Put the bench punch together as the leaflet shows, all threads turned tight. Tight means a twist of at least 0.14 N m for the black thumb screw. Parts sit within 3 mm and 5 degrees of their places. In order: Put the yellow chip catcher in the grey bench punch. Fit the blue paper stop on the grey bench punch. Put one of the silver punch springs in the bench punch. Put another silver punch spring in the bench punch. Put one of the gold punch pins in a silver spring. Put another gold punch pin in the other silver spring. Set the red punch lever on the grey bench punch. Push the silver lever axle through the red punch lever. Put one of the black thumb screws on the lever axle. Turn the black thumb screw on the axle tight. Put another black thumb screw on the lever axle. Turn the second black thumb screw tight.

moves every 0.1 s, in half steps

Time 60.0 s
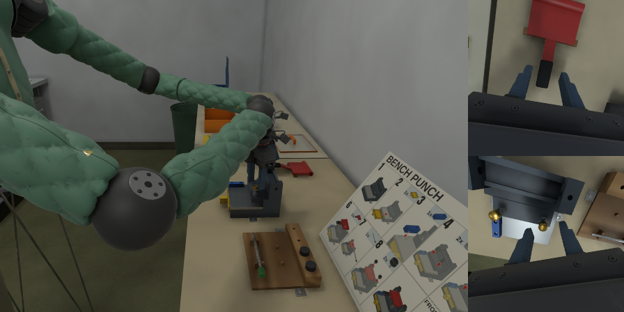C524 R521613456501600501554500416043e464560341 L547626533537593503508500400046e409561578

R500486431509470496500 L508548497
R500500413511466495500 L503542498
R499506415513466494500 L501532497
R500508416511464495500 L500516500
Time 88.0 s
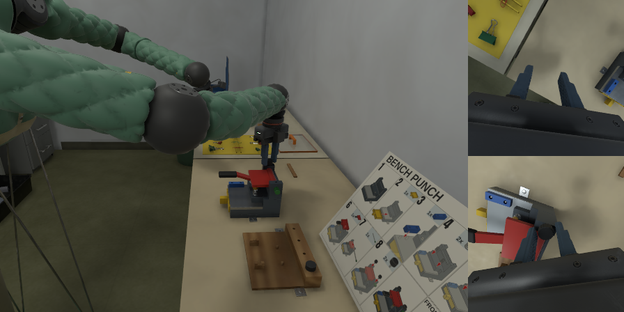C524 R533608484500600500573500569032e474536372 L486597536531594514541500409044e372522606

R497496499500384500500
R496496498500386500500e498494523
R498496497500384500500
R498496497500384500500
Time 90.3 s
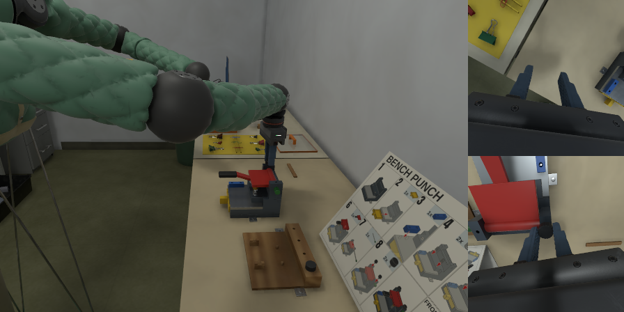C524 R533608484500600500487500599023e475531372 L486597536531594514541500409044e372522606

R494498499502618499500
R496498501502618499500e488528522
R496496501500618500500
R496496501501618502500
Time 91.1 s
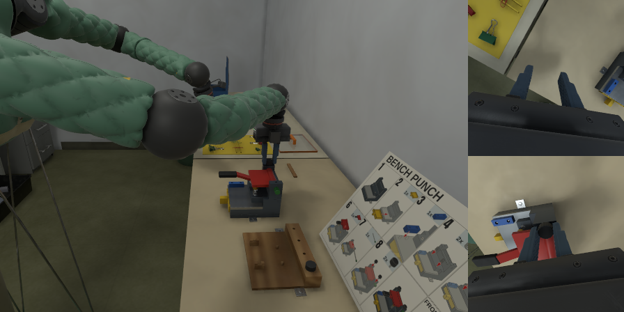C524 R533608484500600500600500504023e473539372 L486597536531594514541500409044e372522606

R497496502502618499500
R498496501502618499500
R498496501502618499500
R498496501502616499500
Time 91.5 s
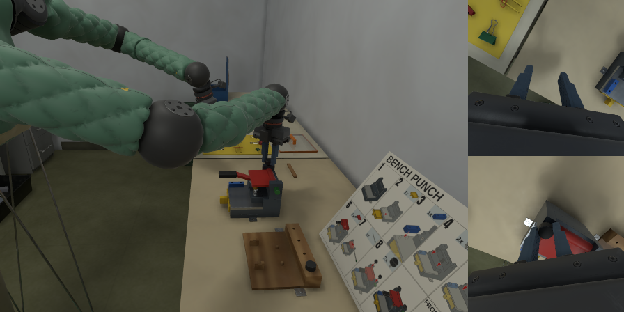C524 R533608484500600500569500428023e471543373 L486597536531594514541500409044e372522606

R498496501502616499500e483530528
R498496501502616499500
R498496501502620499500
R498496501502618499500
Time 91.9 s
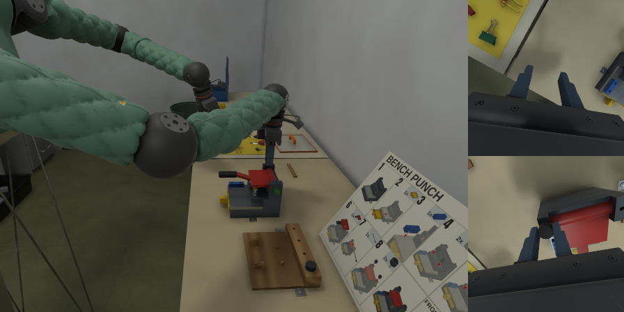C524 R533608484500600500494500400023e469549374 L486597536531594514541500409044e372522606

R498496501502616499500
R498496501502618499500e480530532
R498496501502618499500
R497496499502616499500
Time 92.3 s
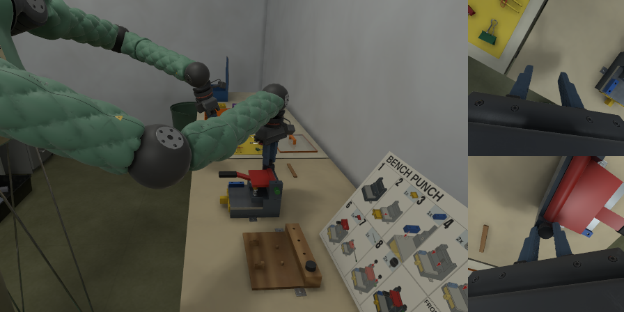C524 R533608484500600499422500438023e465556376 L486597536531594514541500409044e372522606

R497496499502616499500
R497496499503618501500
R497496499503608501508
R497496499500572500500
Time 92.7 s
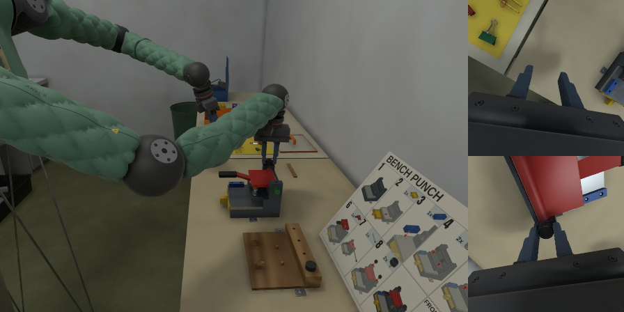C524 R533608484500600500401500511032e462561378 L486597536531594514541500409044e372522606

R497496499500528500500
hold
R499496498500494500500
R499496498500454500500e504486517
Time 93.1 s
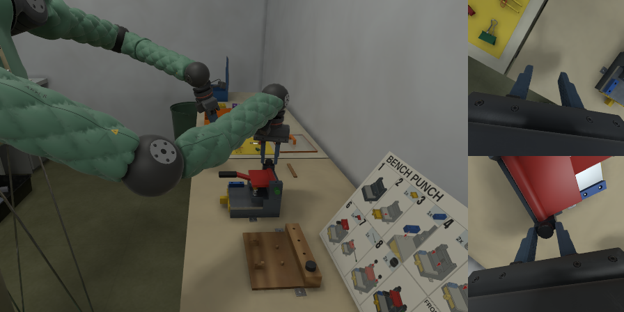C524 R533608484500600500401500511031e461562379 L486597536531594514541500409044e372522606

R496496498500412500500
R498496497500388500500
R499494498500382500500
R498496497500382500500
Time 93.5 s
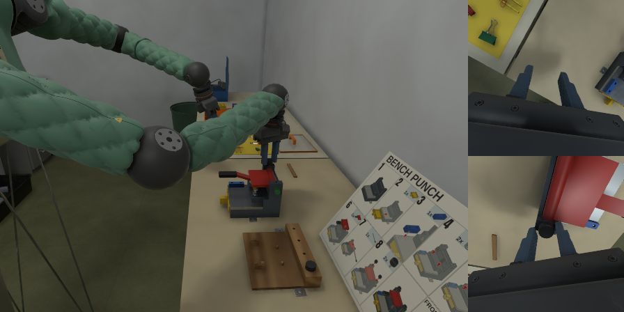C524 R533608484500600500422500437031e465557377 L486597536531594514541500409044e372522606

R498496497500386500500
R498496497501386502500e510472512
R497494499501386502500
R497496499500382500500
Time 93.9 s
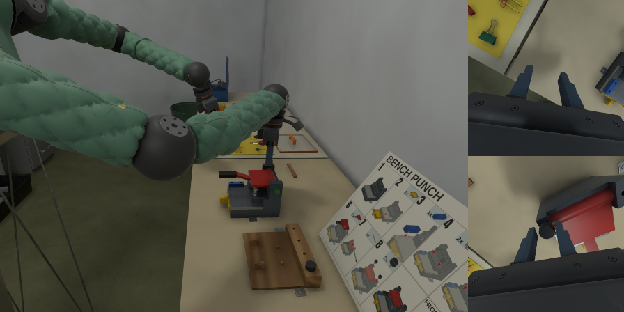C524 R533609484500600500494500400031e468551375 L486597536531594514541500409044e372522606

R499496498500386500500
R498496497500384500500
R498496497500386500500
R498496497500384500500e504482517
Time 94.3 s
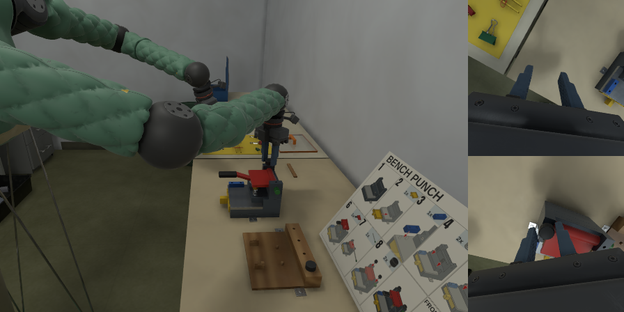C524 R533609484500600499570499429031e471544373 L486597536531594514541500409044e372522606

R498496497501384502500
R496496498501386502500
R499496498500384500500
R499496498500384500500
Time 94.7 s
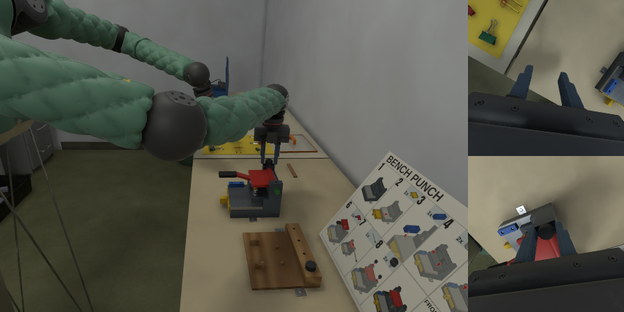C524 R533609484500600500600500505031e473540373 L486597536531594514541500409044e372522606

R499494498500384500500
R496496498501386502500e500488519
R496496498500384500500
R496498498500382500500
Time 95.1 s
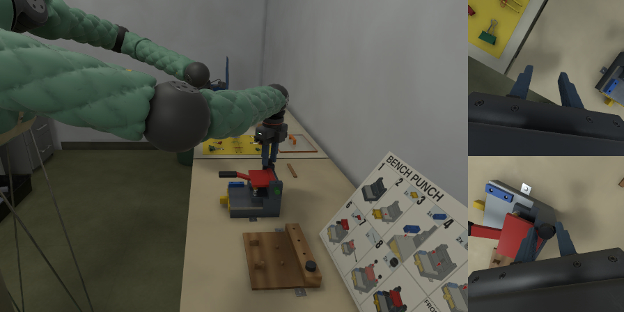C524 R533609484500600500564500577031e474536372 L486597536531594514541500409044e372522606

R499494498500384500500
R499496498500384500500
R497494499500384500500e498492523
R496496498500384500500
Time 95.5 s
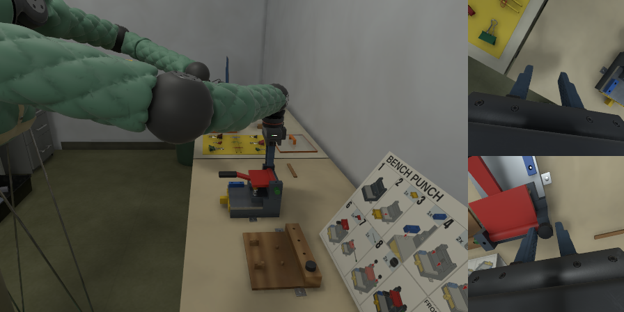C524 R533608484500600500486500599031e475532372 L486597536531594514541500409044e372522606

R496496498500384500500
R498496497500384500500
R499496498500390500500
R497496499500430500500
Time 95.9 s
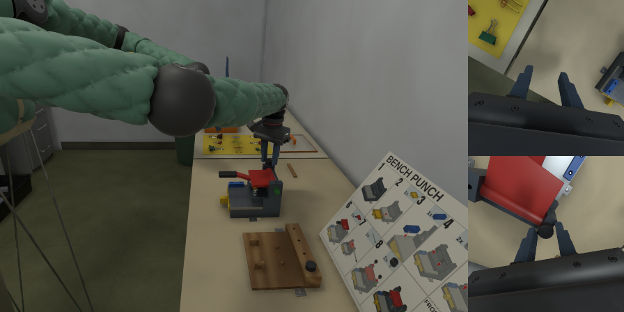C524 R533608484500600500420500560031e476528372 L486597536531594514541500409044e372522606

hold
hold
R498496497500500500489
hold
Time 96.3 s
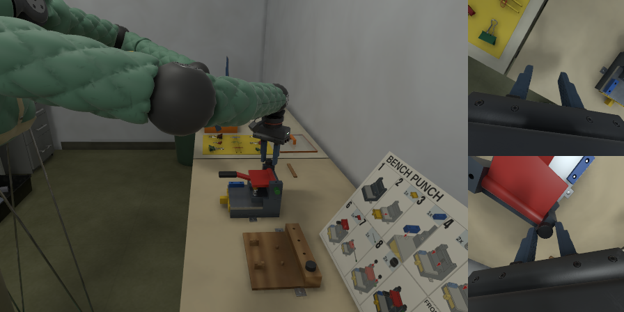C524 R533608484500600500417500556025e476528372 L486597536531594514541500409044e372522606

hold
hold
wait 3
R496498498500546500500e491520523
R496498498500594500500
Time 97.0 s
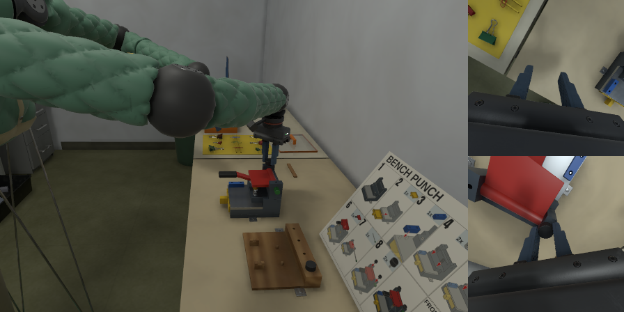C524 R533608484500600500431500572023e476529372 L486597536531594514541500409044e372522606

R496498498500614500500
R496498498500618500500
R497496499500618500500
R497496499500618500500
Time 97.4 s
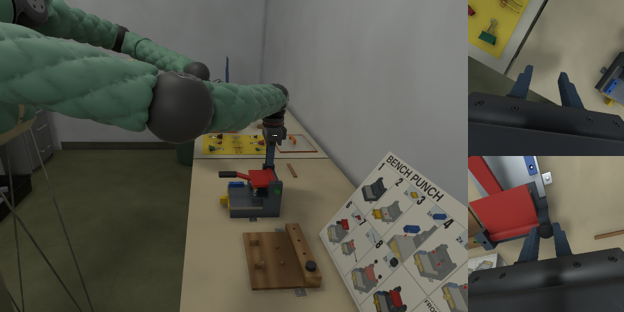C524 R533608484500600499507501600023e475531372 L486597536531594514541500409044e372522606

R496496501502618499500e488528522
R496496501502618499500
R496496501502618499500
R496496501503616501500
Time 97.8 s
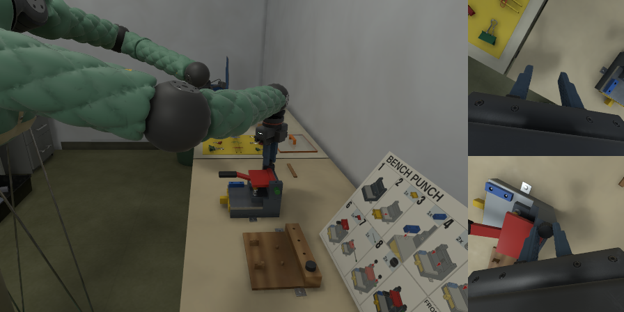C524 R533608484500600499579500561023e474535372 L486597536531594514541500409044e372522606

R496496501503618501500
R497496502502616499500
R497496502500618500500e484528527
R497496502502616499500
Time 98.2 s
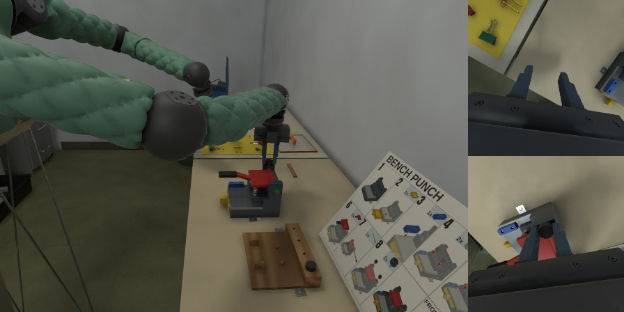C524 R533608484500600499598500482023e473540373 L486597536531594514541500409044e372522606

R498496501502616499500
R498496501502616499500
R498496501502616499500
R498496501502618499500
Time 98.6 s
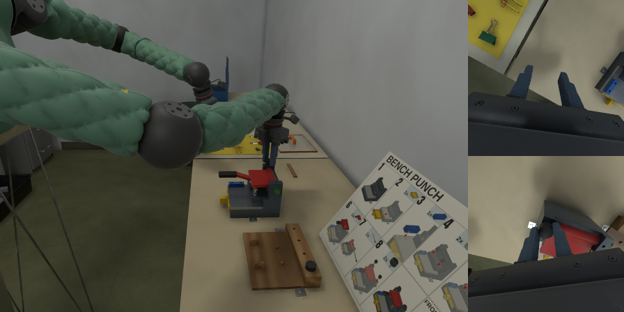C524 R533608484500600499553499415023e471544373 L486597536531594514541500409044e372522606

R498496501502616499500e483530525
R498496501502616499500
R498496501502618499500
R498496501502618499500
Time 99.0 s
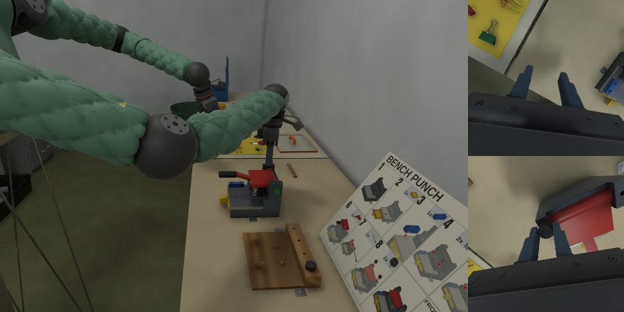C524 R533608484500600499473499404023e468550374 L486597536531594514541500409044e372522606

R498496501502618499500e479530530
R498496501502616499500
R497496499502618499500
R497496499502618499500
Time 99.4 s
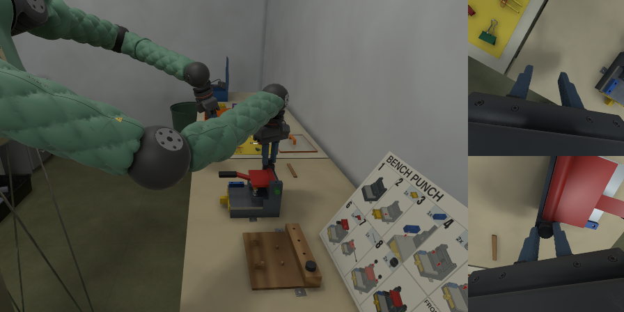C524 R533608484500600500411500455023e465556376 L486597536531594514541500409044e372522606

R497496499502618499500
R497496499502608499510
R497496499503572501508
R497496499501528502500
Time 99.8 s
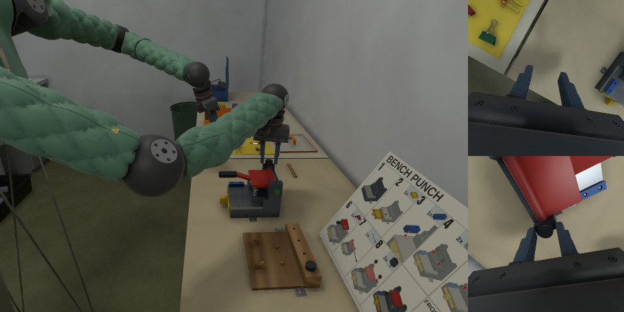C524 R533608484500600500401500516031e462561379 L486597536531594514541500409044e372522606

hold
R499496498500492500500
R499496498500454500500e503486515
R498496497500412500500
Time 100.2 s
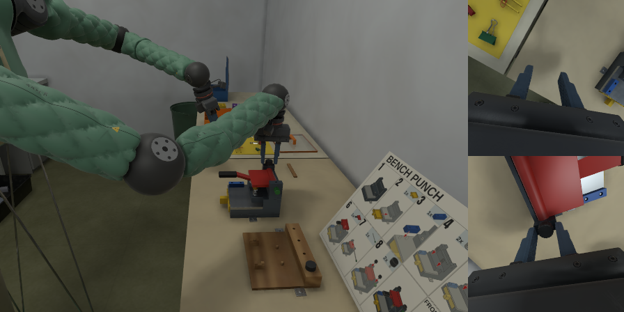C524 R533609484500600500400500495031e462561379 L486597536531594514541500409044e372522606

R498496497500390500500
R498494497502384499500
R498496497502386499500
R499496498500382500500
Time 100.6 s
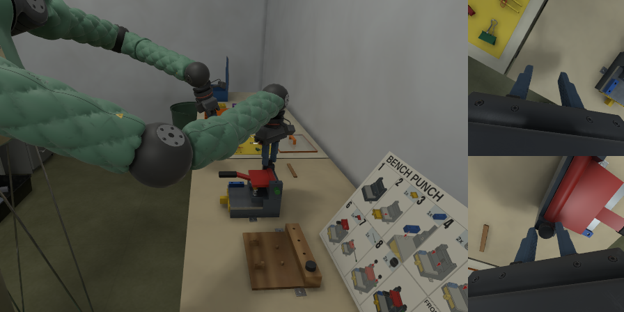C524 R533609484500600500436500423031e466554375 L486597536531594514541500409044e372522606

R497496499500384500500e511470517
R497496499500384500500
R496496498500386500500
R498494497500386500500
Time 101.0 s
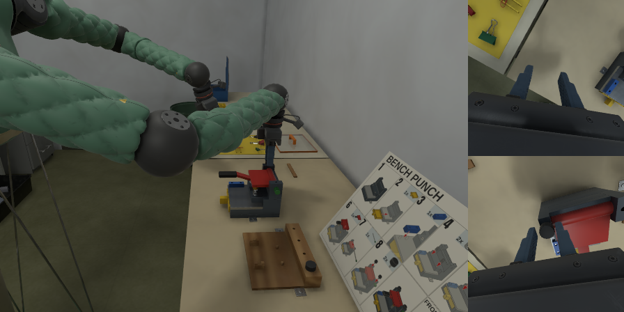C524 R533608484500600500515500401031e469548374 L486597536531594514541500409044e372522606

R498496497500382500500
R498496497500386500500e506482520
R499496498501386502500
R497496499501384502500
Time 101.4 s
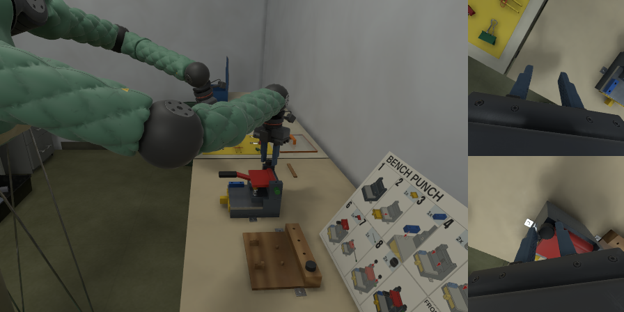C524 R533608484500600500583500444031e471544373 L486597536531594514541500409044e372522606

R499494498500384500500
R496496498500382500500
R498496497500384500500
R498496497500386500500
